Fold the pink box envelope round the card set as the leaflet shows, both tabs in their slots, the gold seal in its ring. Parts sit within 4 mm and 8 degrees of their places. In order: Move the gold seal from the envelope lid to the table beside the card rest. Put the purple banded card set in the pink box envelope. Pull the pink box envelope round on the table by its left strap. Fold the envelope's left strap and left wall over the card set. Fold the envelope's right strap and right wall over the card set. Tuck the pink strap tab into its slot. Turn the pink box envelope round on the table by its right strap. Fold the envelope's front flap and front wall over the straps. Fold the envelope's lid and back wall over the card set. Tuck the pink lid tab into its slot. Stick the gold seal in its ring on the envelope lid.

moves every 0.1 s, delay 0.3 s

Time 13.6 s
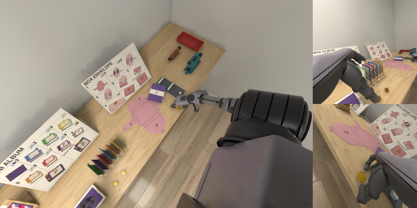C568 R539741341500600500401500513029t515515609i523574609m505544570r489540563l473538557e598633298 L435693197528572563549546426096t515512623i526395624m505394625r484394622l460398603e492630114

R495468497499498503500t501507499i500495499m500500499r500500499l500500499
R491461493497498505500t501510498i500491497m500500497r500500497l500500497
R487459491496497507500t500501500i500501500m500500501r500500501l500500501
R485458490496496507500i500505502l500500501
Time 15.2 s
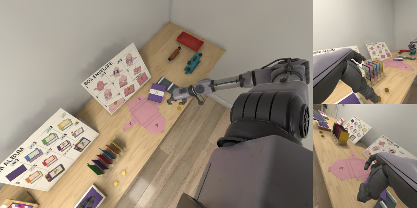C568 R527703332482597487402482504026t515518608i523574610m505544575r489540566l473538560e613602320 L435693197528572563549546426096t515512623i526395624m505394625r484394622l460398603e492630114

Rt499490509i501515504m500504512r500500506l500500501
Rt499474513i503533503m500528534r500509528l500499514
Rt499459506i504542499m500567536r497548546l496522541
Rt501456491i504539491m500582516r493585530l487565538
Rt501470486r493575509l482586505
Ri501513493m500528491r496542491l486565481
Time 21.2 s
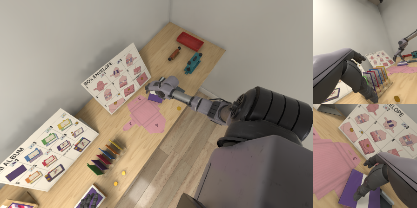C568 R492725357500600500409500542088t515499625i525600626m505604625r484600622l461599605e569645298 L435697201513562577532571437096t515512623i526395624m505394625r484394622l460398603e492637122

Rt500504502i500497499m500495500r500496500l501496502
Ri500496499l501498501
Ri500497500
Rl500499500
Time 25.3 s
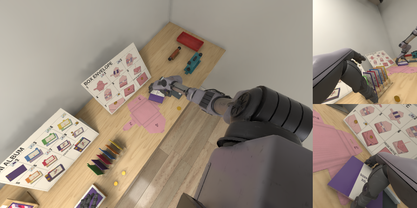C568 R499738368497600501404497527096t515481620i526605624m505601625r484601621l462596606e560642309 L435697201513562577532571437096t515512623i526395624m505394625r484394622l460398603e492637122

Rt500516504r500497501
Rr500496501
hold
hold
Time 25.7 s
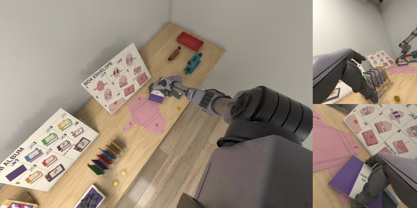C568 R500738368498600501404498527096t515484621i526603625m505603625r484602621l462595607e560642309 L435697201513562577532571437096t515512623i526395624m505394625r484394622l460398603e492637122

R499497499
R499490499
R498476496500501500500
R494465490500504500500
R486473477500510500500t499513503i499490502m500496500
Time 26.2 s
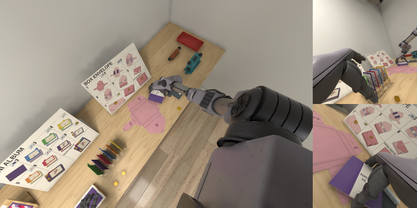C568 R499737368498600501404497527096t515485622i526604625m505603626r484603621l462595607e560642309 L435697201513562577532571437096t515512623i526395624m505394625r484394622l460398603e492637122

R479488465500515500500
R474498457500517501500
R474500456501518501500
R475500459501518501500
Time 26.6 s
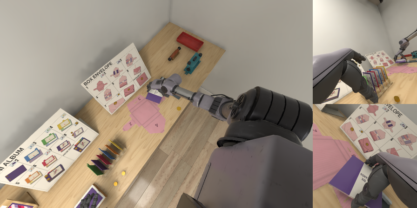C568 R496726362498600501407498536096t515485622i526603624m505603625r484603621l462595607e570643303 L435697202514562577532571437096t515512623i526395624m505394625r484394622l460398603e492637122

R474501459500518500500
R475505459500517500500
R478510463500516500500
R486518476501510500500
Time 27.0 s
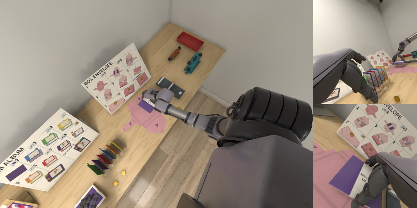C568 R487725346497600502418497556096t515485622i526603624m505603625r484603621l462595607e566650282 L435697201513562577532571437096t515512623i526395624m505394625r484394622l460398603e492637122

R493522491501504500500
R499516499
hold
hold
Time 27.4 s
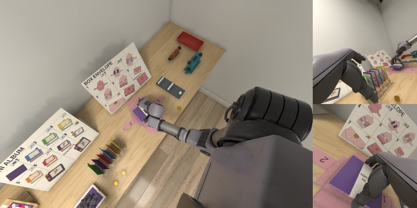C568 R478731330498600503432497573096t515485622i526603624m505603625r484603621l462595607e556652267 L435697201513562577532571437096t515512623i526395624m505394625r484394622l460398603e492637122

hold
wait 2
R499505501500499500500
R499509502500498500500
R499509502
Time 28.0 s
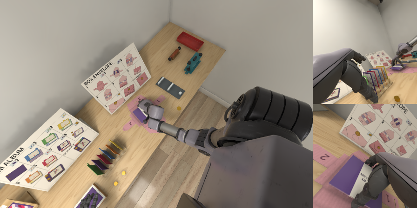C568 R478734330498600503432497573096t515485622i526603624m505603625r484603621l462595607e554652268 L435697201513562577532571437096t515512623i526395624m505394625r484394622l460398603e492637122

R500506501
R500504500
hold
hold
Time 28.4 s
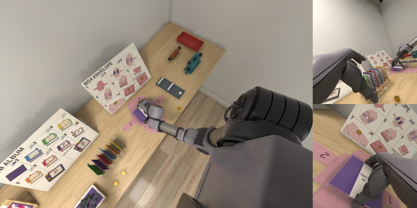C568 R478737331498600503431497572096t515485622i526603624m505603625r484603621l462595607e553652269 L435697201513562577532571437096t515512623i526395624m505394625r484394622l460398603e492637122

hold
Rt500506502i500495501m500498500r500498501
Rt500499500i500499500m500499500r500499500
Ri500501500m500501500r500501500
Rl500501500
Rt500502501i500501500m500502500r500502500l500502499
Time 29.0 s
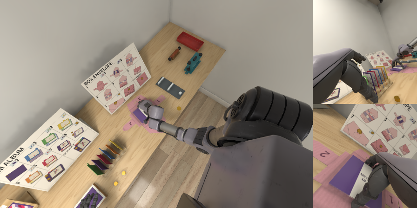C568 R478738331498600503431497572096t515484621i526603624m505603625r484603622l462595607e552652269 L435697201513562577532571437096t515512623i526395624m505394625r484394622l460398603e492637122

Rt500501500i500501500m500502500
Rt500497499i500504499m500506499r500505499l499505498
Rt501496498i501506497m500510496r499507497l498510494
Rt501496497i501507496m500510495r499509496l498510494
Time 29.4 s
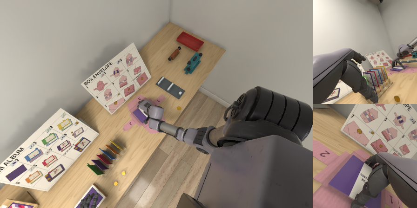C568 R478738331498600503431497572096t515482621i526606624m505605625r484604621l462595607e552652269 L435697201513562577532571437096t515512623i526395624m505394625r484394622l460398603e492637122

Rt500499499i501506497m500505497r499505497l499506496
Rt500502500m500500499l499505497
hold
hold
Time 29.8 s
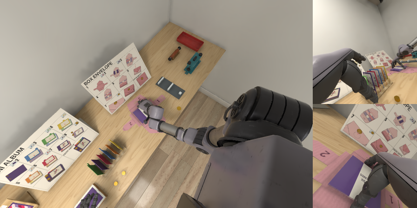C568 R478738331498600503431497572096t515477618i526610623m505615621r483613618l460605601e552652269 L435697201513562577532571437096t515512623i526395624m505394625r484394622l460398603e492637122

Rm500499501
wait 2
R500492500500499501500
R501478499499498502500
R503465496499496504500
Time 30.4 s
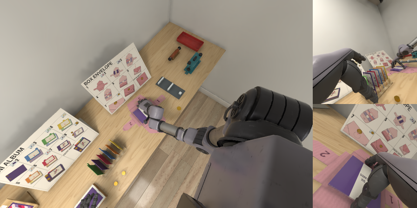C568 R478738331498600503431497572096t515480619i527613621m505614621r483613617l459609599e552652269 L435697201513562577532571437096t515512623i526395624m505394625r484394622l460398603e492637122

R505456493499491507500
R507452491498488510500
R508449490497487511500
R506455491498488510500
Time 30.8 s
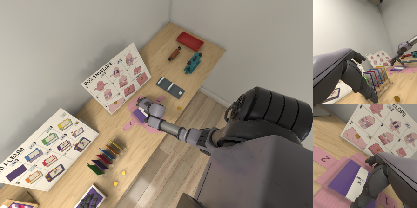C568 R478731331496600502429496571096t515480619i527613621m505613622r483613617l459609599e557652267 L435697201513562577532571437096t515512623i526395624m505394625r484394622l460398603e492637122

R504463492498490508500
R503477495498493505500
R501489498
hold
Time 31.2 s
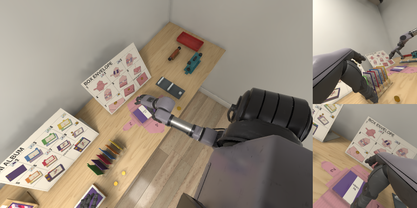C568 R480709326480598497419486557096t515480619i527613621m505613622r483614617l459609599e573649267 L435697201514562577532571437096t515512623i526395624m505394625r484394622l460398603e492637122

hold
hold
Rt500501500i500502498m500499500l500501499
Rt500502501i500499500m500485501r501491502l500500499
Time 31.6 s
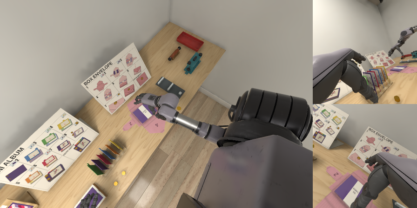C568 R481703325477597494416483552096t515480619i527613621m505613622r483614617l459609599e578648269 L435697201513562577532571437096t515512623i526395624m505394625r484394622l460398603e492637122

Rt500504503i500496502m500455491r503465501l505479508
Rt500506503i500495502m500436465r505436478l511447501
Rt500506503i500496502m500452457r505439454l513433472
Rm500477466r502465454l509454453
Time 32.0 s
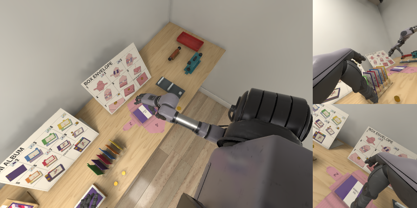C568 R481703325476597494416483552096t515481619i526610623m505603622r484608619l459607600e578648269 L435697201513562577532571437096t515512623i526395624m505394625r484394622l460398603e492637122

Rm500495488l503483464
Rm500498493
Rr500500495l500500495
R503503503499501500500t500503501i500497500r500501496l500501496
